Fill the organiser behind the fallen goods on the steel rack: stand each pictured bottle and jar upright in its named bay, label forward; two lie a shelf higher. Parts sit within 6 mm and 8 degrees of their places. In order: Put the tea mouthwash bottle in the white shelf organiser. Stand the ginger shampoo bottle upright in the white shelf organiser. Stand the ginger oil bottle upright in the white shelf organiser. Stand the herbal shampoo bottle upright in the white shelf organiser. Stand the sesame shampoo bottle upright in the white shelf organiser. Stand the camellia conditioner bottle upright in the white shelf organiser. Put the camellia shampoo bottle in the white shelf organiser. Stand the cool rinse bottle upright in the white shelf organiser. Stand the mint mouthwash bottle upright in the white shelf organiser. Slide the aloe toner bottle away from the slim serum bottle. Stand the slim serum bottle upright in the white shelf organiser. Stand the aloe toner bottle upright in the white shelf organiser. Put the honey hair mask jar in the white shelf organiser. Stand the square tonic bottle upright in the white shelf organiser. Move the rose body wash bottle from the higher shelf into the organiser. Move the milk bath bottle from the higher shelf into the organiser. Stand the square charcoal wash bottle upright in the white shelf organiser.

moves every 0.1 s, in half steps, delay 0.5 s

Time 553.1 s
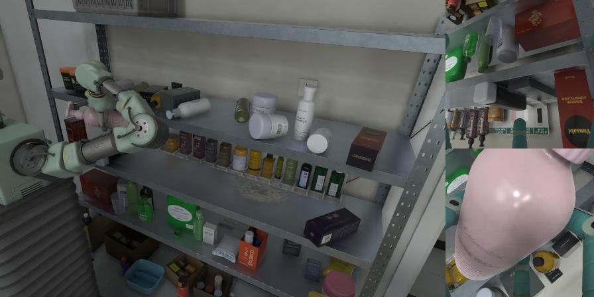C527 R393596497485578560490438578066t500441646i526516645m473520645e453579424 L264678564542585531414526544142t500582647i571459647m429459647e186640500

R499496497
R498502504499502502500
R500512515500506504500
R506534537499514513500
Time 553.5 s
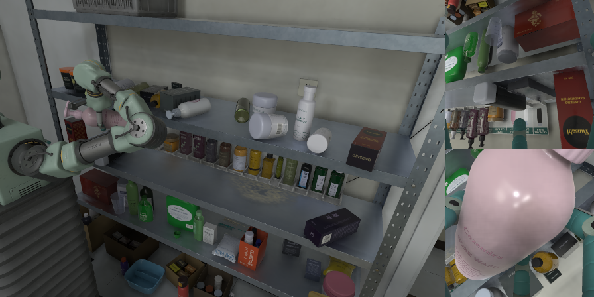C527 R393596498485578560490438578066t500441646i526516645m473520645e453579424 L263678564542585531414527544142t500582647i571459647m429459647e186640501

R512556559499520517500
R514574575499526523500
R515582584500528526500
R514586586501530529500
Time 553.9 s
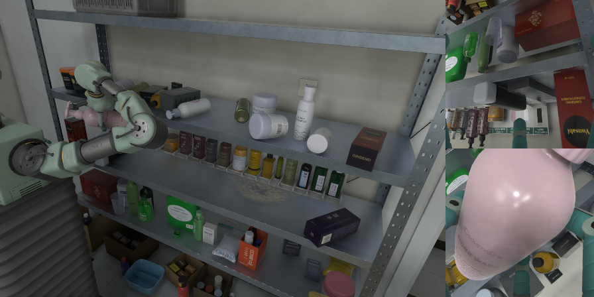C527 R393597498485578560491438578066t500441646i526516645m473520645e453580424 L263678564542585531414527544142t500582647i571459647m429459647e186640501

R512588585501530529500
R511588583504530528500
R512590581504530528500
R514590582506530528500t500543491i492475492m512470489
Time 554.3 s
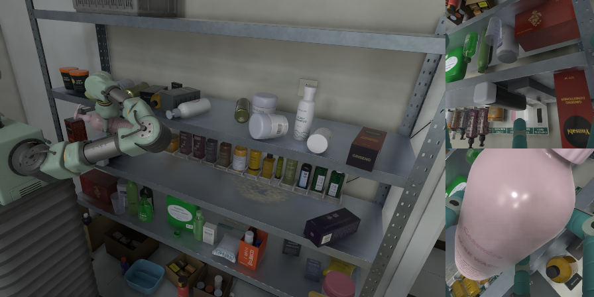C527 R395608510484577562508438578066t500441646i526516645m473520645e455584429 L263678564542585531414527544142t500582647i571459647m429459647e186640501

R513590583507530531500
R512588585508532532500
R513586588508532532500
R513582592511532531500
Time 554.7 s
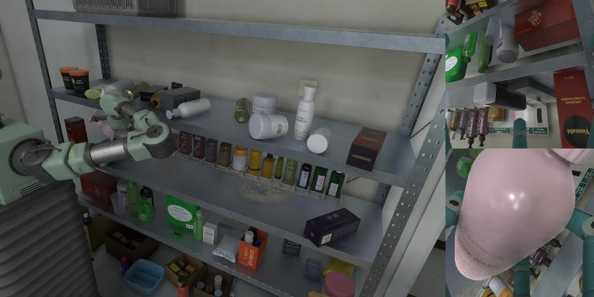C527 R397624526482573566533441574066t500441646i526516644m473520645e458593438 L263678564542585531414527544142t500582647i571459647m429459647e186640500

R515576595513534531500
R515568599517536533500
R518562603518536536500
R518556607520536536500
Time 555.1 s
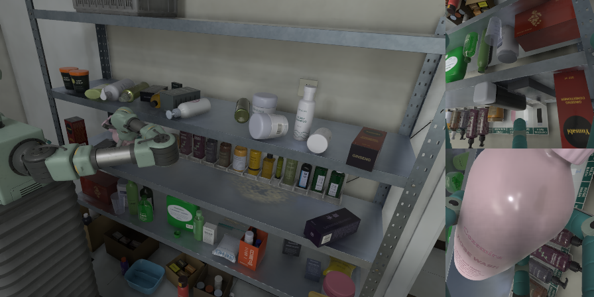C527 R400643544483566573560448561066t500440645i525516645m472519645e458609450 L263678564542585531414527544142t500582647i571459647m429459647e186640500

R521552611521536537500
R520546612524536536500e449602561
R521542615524536536500e440600561
R521540615524536536500e430596564
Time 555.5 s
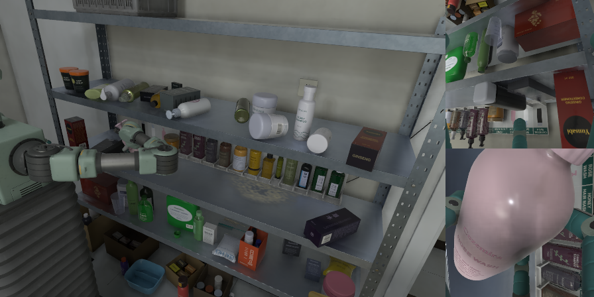C527 R403656560486558580578456545066t500440645i525516645m472519645e457620458 L263678564542585531414527544142t500582647i571459647m429459647e186640500

R521538615524534536500
R521538617523532533500e399598571
R519534614520530530500e384592575
R518534607516524524500e383566577
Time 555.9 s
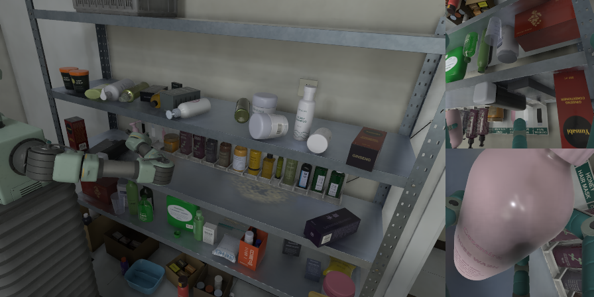C527 R407666581494545589593471521066t500440645i525516645m472519645e450638468 L263678564542585531414527544142t500582647i571459647m429459647e186640500

R515528595510518517500e399528577
R511514572506510511500e427500565
R505502545e457488547
R502492520503502503500i494475491m514470488e478488528
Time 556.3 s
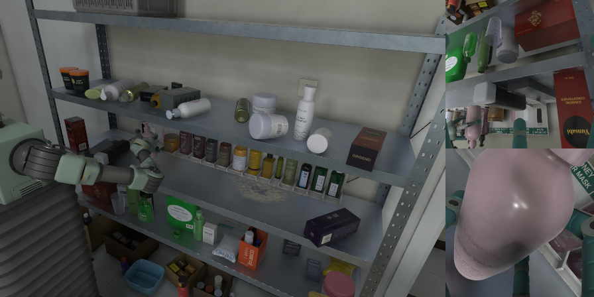C527 R411674603504532595600490499066t500441645i525516645m472519645e436656479 L263678564542585531414527544142t500582647i571459647m429459647e186640500

Re489490515
R501488498
hold
hold
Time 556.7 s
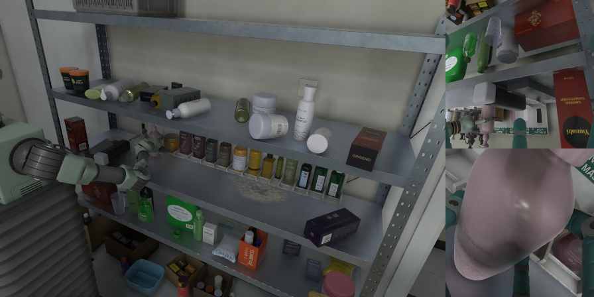C527 R414680620511528595599500488066t500441645i525516645m472519645e418664492 L263678564542585531414527544142t500582647i571459647m429459647e186640500

hold
hold
R501492498
R501490498
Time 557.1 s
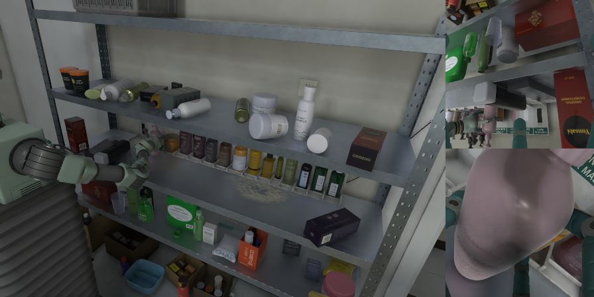C527 R414680622512527596599501488066t500441645i525516645m472519645e416663495 L263678564542585531414527544142t500582647i571459647m429459647e186640500

hold
hold
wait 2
R500498494
R501500492
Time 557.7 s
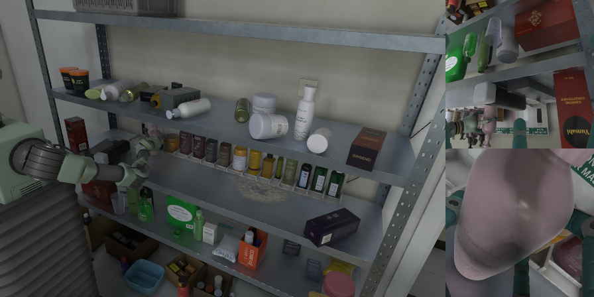C527 R414679622511527596599501488066t500441645i525516645m472519645e416662495 L263678564542585531414527544142t500582647i571459647m429459647e186640500

R501502492
R502502494502502501500
R502504496
R500506496
R500504496500500500500
R498504495
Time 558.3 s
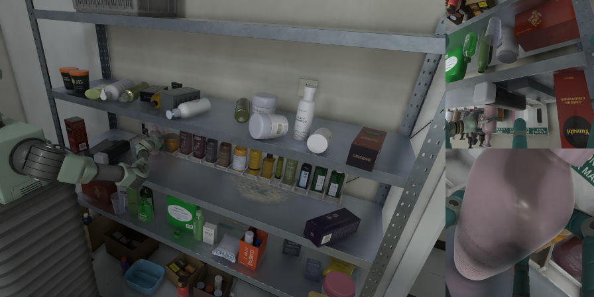C527 R414680622511527596599501488066t500441645i525516645m472519645e416663495 L263678564542585531414527544142t500582647i571459647m429459647e186640500

R500504496
R500504496
R500494496
hold
